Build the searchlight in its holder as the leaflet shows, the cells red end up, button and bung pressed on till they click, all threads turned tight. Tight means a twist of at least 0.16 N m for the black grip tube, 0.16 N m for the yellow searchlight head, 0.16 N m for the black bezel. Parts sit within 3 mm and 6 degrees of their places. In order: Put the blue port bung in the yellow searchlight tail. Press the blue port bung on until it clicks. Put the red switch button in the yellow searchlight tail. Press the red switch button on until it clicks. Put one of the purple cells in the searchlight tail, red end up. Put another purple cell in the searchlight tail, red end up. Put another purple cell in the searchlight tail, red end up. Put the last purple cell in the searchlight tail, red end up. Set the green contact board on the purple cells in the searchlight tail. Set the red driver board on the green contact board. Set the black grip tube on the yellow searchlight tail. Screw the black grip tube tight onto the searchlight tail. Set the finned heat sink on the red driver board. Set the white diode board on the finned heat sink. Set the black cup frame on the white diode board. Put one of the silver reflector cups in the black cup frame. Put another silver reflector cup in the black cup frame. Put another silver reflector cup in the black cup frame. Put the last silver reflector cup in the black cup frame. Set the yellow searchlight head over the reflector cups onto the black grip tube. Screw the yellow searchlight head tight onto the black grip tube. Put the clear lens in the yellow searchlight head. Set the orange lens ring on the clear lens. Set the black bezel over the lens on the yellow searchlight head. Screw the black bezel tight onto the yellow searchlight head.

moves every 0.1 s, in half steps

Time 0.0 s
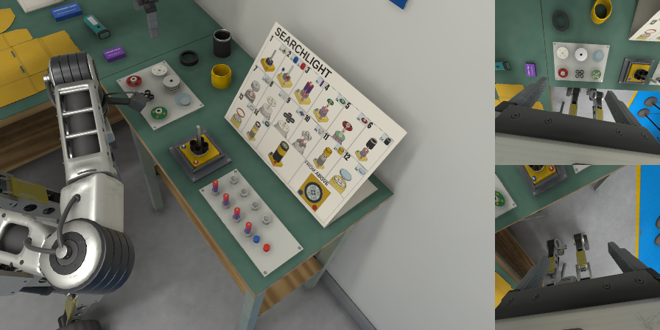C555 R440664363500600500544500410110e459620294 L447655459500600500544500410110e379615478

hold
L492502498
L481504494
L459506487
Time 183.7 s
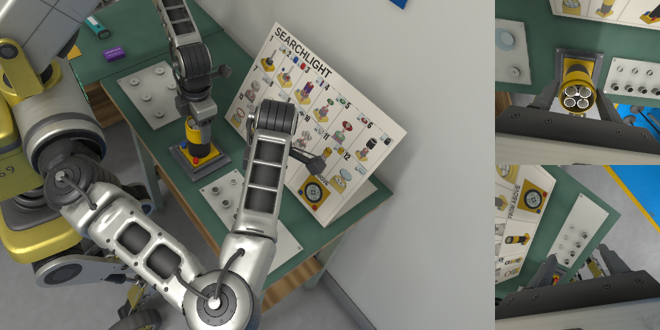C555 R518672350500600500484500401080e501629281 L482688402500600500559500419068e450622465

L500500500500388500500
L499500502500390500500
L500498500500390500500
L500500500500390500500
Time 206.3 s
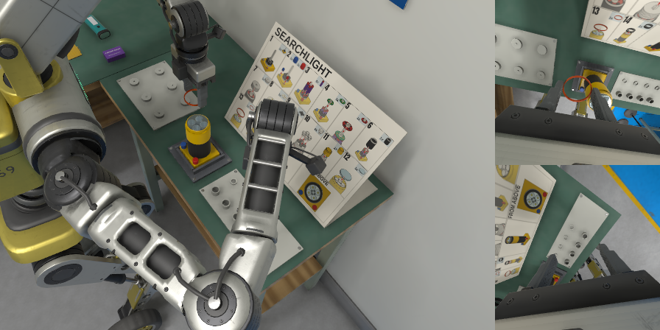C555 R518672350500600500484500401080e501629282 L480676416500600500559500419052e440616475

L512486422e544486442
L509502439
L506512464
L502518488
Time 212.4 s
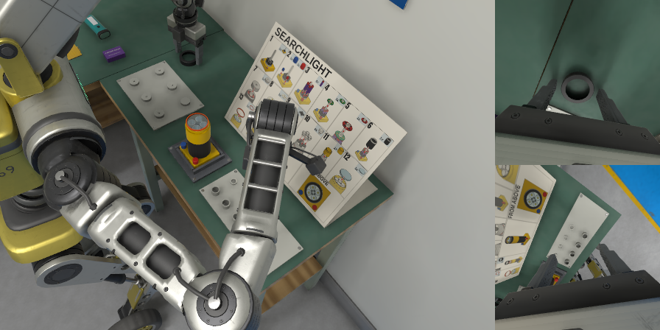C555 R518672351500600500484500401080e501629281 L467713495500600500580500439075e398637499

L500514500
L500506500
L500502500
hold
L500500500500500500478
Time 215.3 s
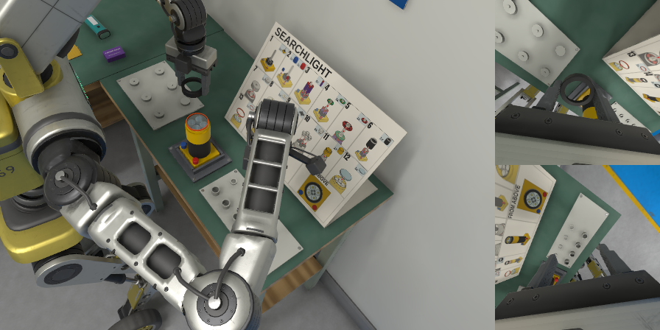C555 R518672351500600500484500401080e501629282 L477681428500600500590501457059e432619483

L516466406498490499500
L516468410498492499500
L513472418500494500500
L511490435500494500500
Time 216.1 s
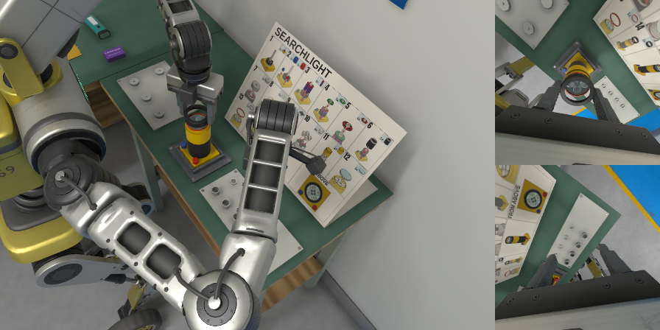C555 R518672351500600500484500401080e501629281 L482676402500600500594500465059e448615465

hold
hold
L500500500
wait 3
L500502500
L500506500
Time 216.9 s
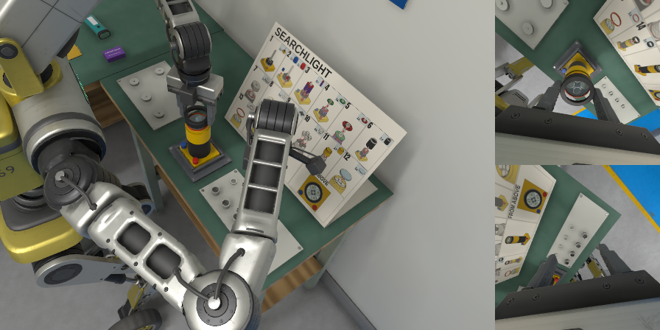C555 R518672351500600500484500401080e501629281 L482677402500600500593500464059e448615465

L500508500
L501510498
L500510500
L500510500
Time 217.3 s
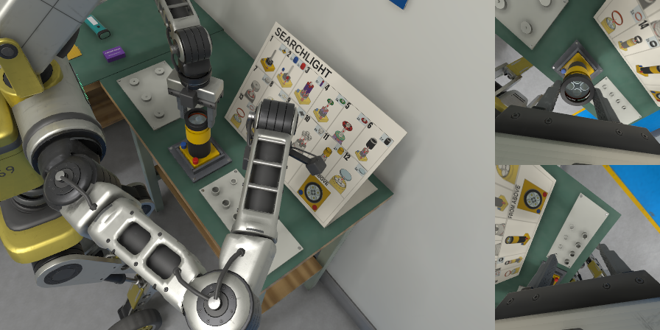C555 R518672351500600500484500401080e501629281 L482679402500600500593500464059e448616465

L500510500
L500508500
L500506500
hold
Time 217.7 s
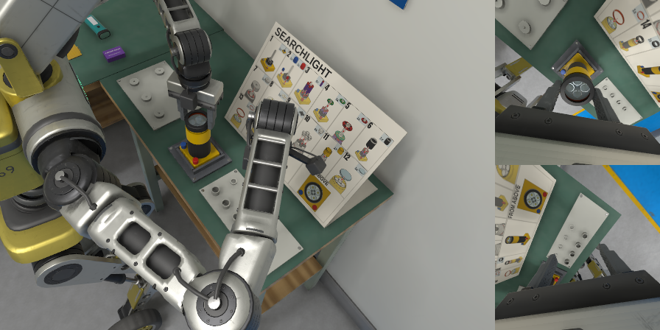C555 R518672351500600500484500401080e501629281 L482680402500600500593500464059e448617465

hold
L500502500500520500500
L500502500500542500500
L500502500500566500500e502506501
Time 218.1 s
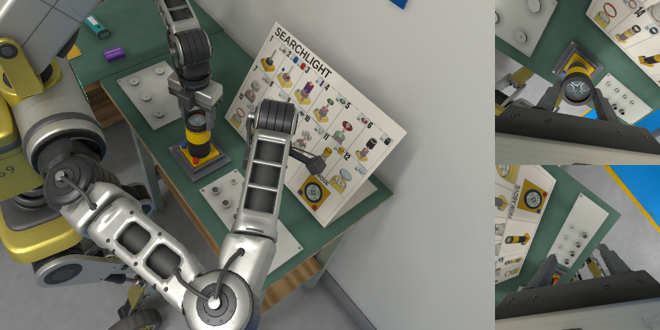C555 R518672351500600500484500401080e501629281 L482680402500600500584500446059e449618465

L500502500500586500500
L500502500500594500500
L500502500500596500500
L500502500500596500500
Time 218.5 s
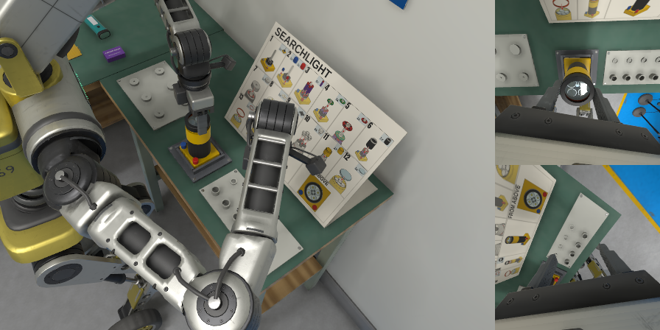C555 R518672351500600500484500401080e501629281 L482680402500600500529500404059e449621466

L500502500500594500500
L500502500500594500500
L500502500500596500500
L500502500500596500500e500504500
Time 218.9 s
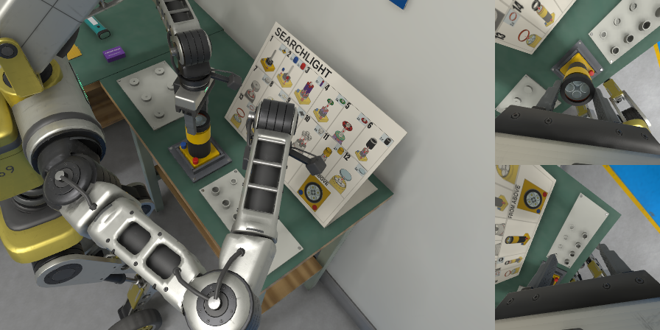C555 R518672351500600500484500401080e501629281 L482681402500600500459500409059e450624466

L499502502500592500500
L499502502500576500500
L499502502500552500510
L500502500500506500509
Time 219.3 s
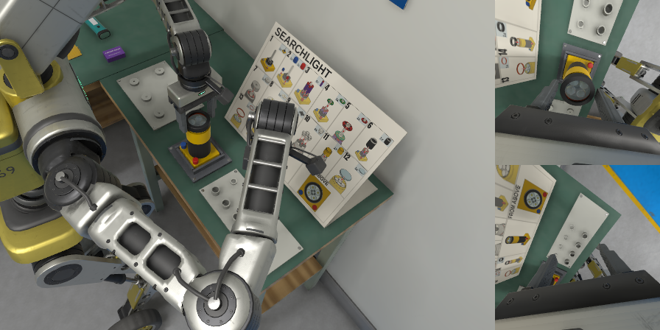C555 R518672350500600500484500401080e501629281 L482681402500600500422500437069e450625466

L500500500500462500500
L500500500500424500500
L500500500500400500500
L502500501500392500500
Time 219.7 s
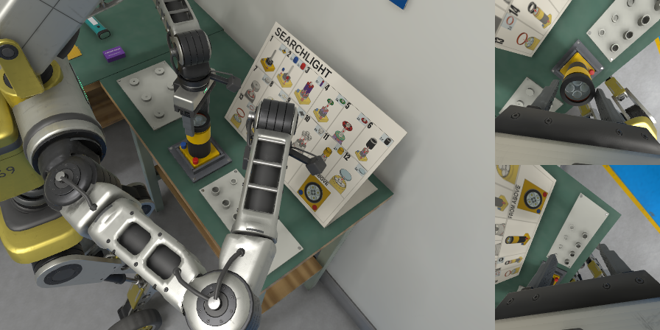C555 R518672351500600500484500401080e501629281 L482681402500600500462500408068e449624466

L502498501500390500500
L500500500500390500500e497480496
L500500500500390500500
L500500500500390500500
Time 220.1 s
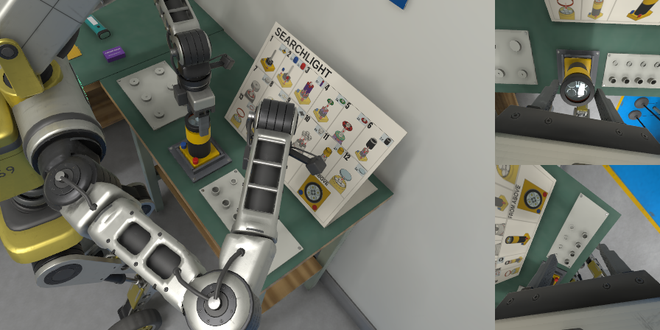C555 R518672351500600500484500401080e501629282 L482681402500600500552500414068e449620466

L500500500500390500500
L500500500500390500500
L500500500500388500500e496476495
L500500500500388500500
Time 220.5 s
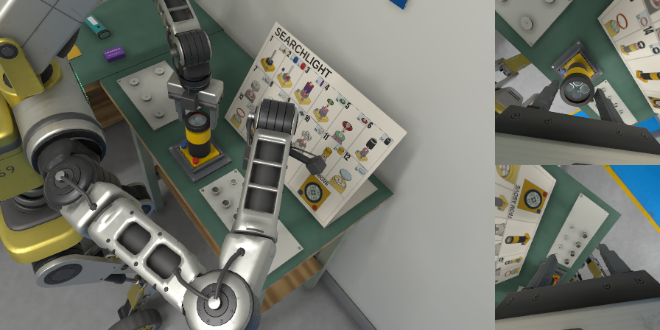C555 R518672351500600500484500401080e501629281 L482681402500600500598500482068e448616465

L498500499500390500500
L500500500500390500500
L500500500498390499500
L500500500500390500500e493472492
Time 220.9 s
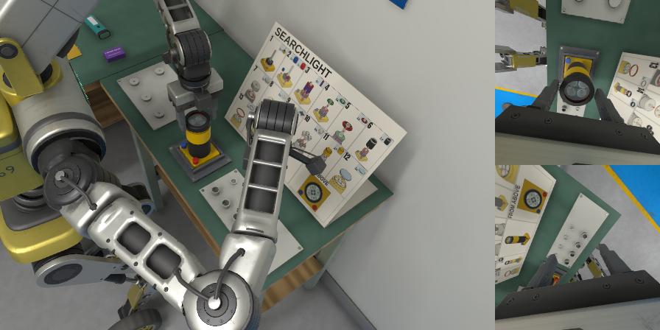C555 R518672351500600500484500401080e501629281 L482681402500600500586500552068e447612464

L500500500500390500500
L500498500500390500500
L500500500500390500500
L500500500500390500500
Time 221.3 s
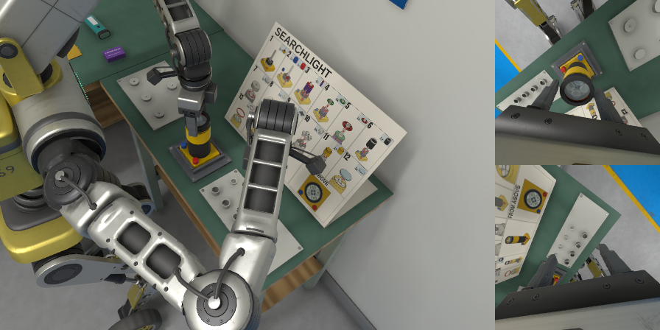C555 R518672351500600500484500401080e501629281 L482681402500600500509500600068e446607461

L500500500500390500500e491468483
L500500500500390500500
L500500500500390500500
L500500500500388500500
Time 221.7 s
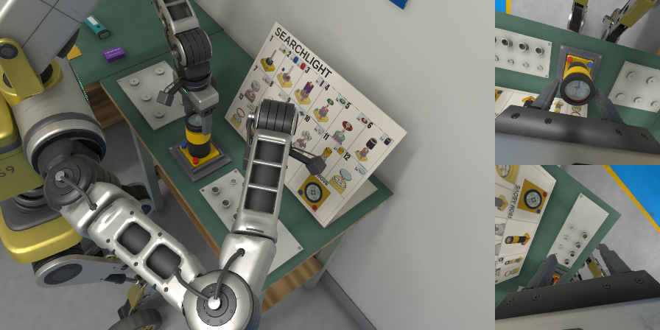C555 R518672351500600500484500401080e501629281 L482681402500600500432500573068e444600458

L500500500500390500500
L500500500500390500500
L500500500500394500500
L500500500500412500500
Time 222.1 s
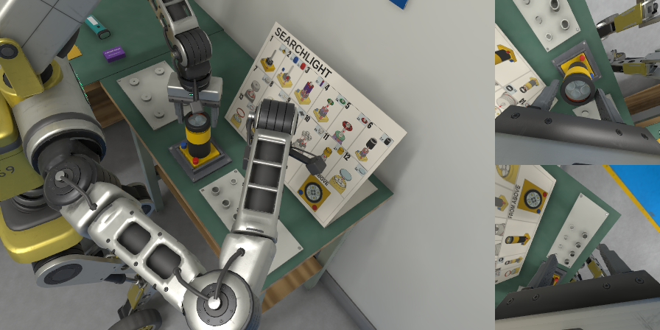C555 R518672351500600500484500401080e501629281 L482681402500600500400500502068e442593453

L500500500500438500500
L500500500500466500500
hold
hold
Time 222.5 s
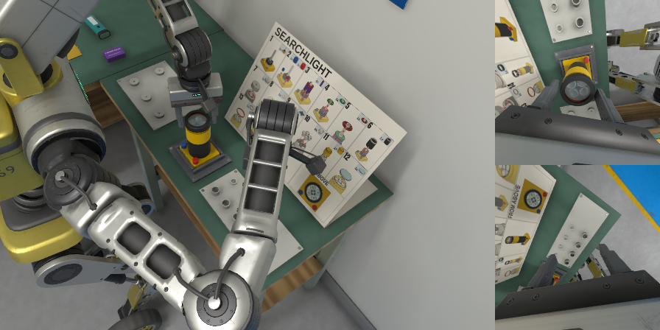C555 R518672351500600500484500401080e501629281 L482681402500600500402500480068e441591450

L500500500500524500487
L500500500500552500500
L500500500500578500500
L500500500500598500500
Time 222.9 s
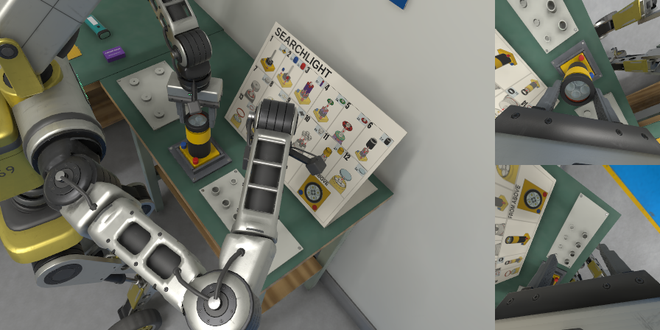C555 R518672351500600500484500401080e501629281 L482681402500600500403500525059e442594453

L500500500500608500500
L500500500500612500500
L500500500500612500500e508528518
L500500500500610500500
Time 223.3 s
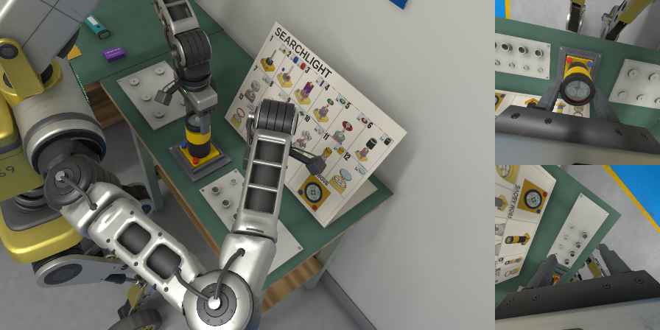C555 R518672351500600500484500401080e501629281 L482681402500600500454500589059e444601458

L500500500500610500500
L500500500500610500500
L500500500500610500500
L500500500500610500500
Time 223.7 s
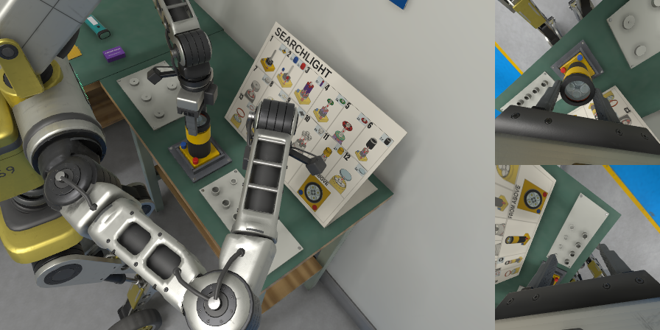C555 R518672351500600500484500401080e501629281 L482681402500600500534500594059e446608462

L500500500500610500500e504520509
L500498500500610500500
L500498500500610500500
L500498500500612500500
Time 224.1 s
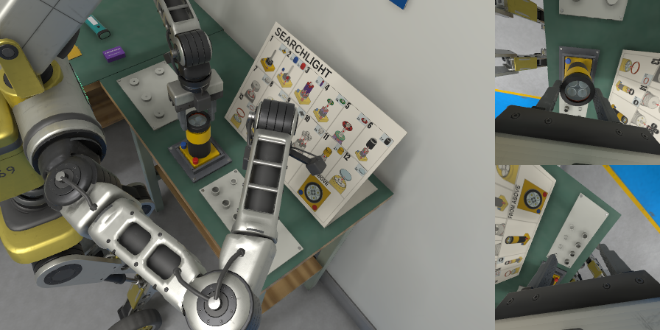C555 R518672351500600500484500401080e501629281 L482681402500600500593500538059e448613464

L500498500500612500500
L500498500500610500500e503516506
L500500500500610500500
L500500500501610498500
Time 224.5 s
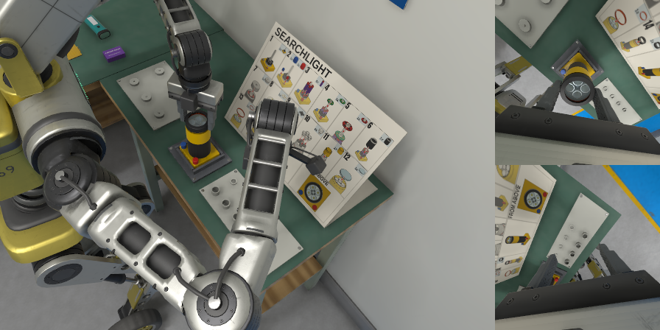C555 R518672351500600500484500401080e501629281 L482681402500600500594500466059e449617465

L500498500500610500500
L502498501500612500500
L500498500498612499500e500512504
L500500500500610500500
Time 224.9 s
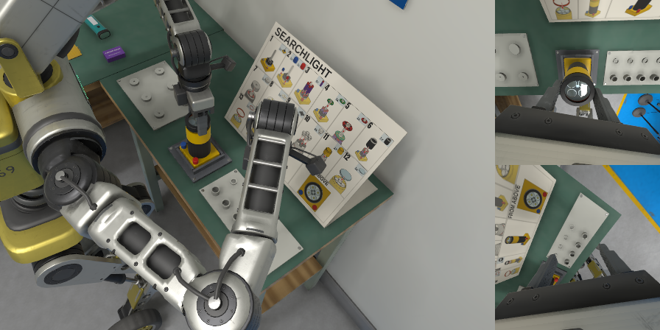C555 R518672351500600500484500401080e501629281 L482681402500600500528500404059e449621466

L500498500500610500500
L500498500500610500500
L500500500500610500500
L500498500500608500500
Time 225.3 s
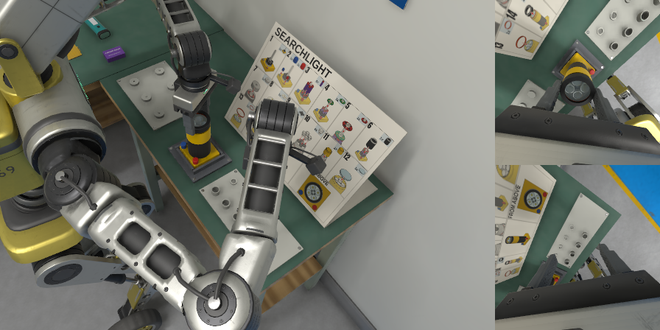C555 R518672351500600500484500401080e501629281 L482681402500600500448500414059e450625466

L500498500500588500500e500502500
L500498500500558500510
L500498500500510500508
L500498500500464500500
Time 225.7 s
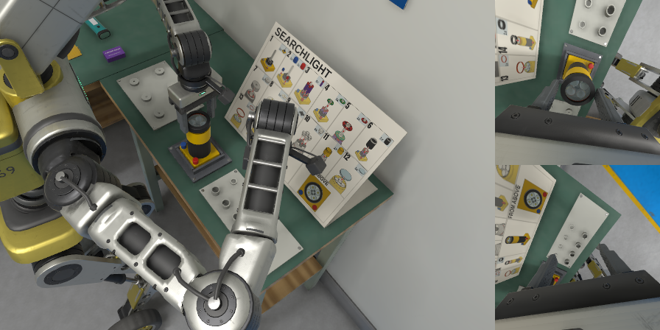C555 R518672351500600500484500401080e501629281 L482681402500600500424500435067e450626466

L500502500500426500500
L500502500500402500500
L500500500500392500500
L500500500500388500500
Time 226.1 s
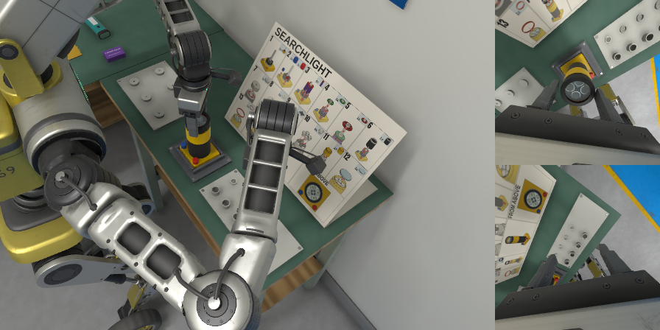C555 R518672351500600500484500401080e501629282 L482681402500600500492500400067e449624466

L498500499500388500500
L498500499500390500500e497478498
L500500500500390500500
L500500500500390500500
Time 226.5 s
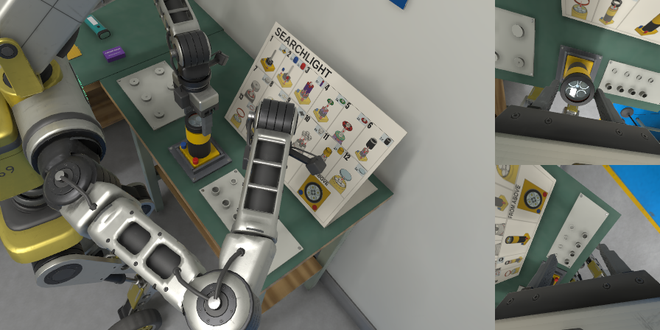C555 R518672351500600500484500401080e501629281 L482681402500600500561500420067e449620466

L500500500499390502500
L500500500500390500500
L500500500500390500500e496478495
L500500500500390500500
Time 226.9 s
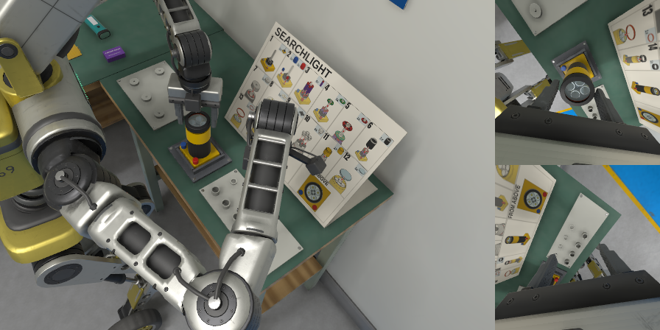C555 R518672351500600500484500401080e501629281 L482681402500600500600500502067e448616465

L500500500500388500500
L500500500500388500500
L500500500500390500500e493472492
L500498500500390500500
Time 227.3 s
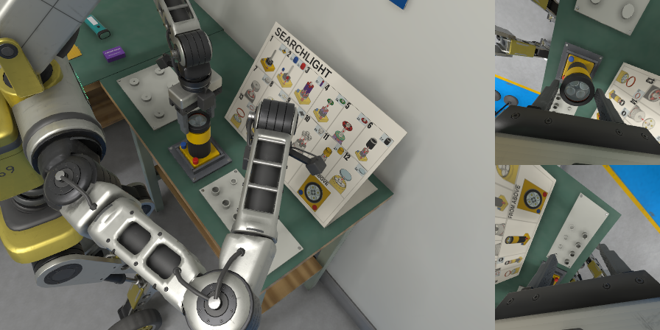C555 R518672351500600500484500401080e501629281 L482681402500600500565500576067e447611463

L500498500500390500500
L500500500500390500500
L500500500500390500500
L500500500500390500500
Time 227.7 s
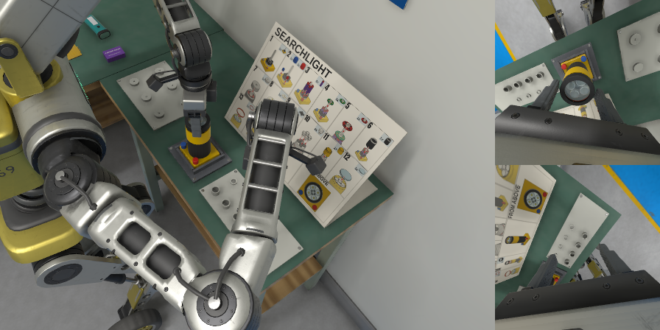C555 R518672351500600500484500401080e501629281 L482681402500600500488500599067e446606461

L500500500500390500500
L500500500500390500500e491466479
L500500500502390501500
L500500500502390501500
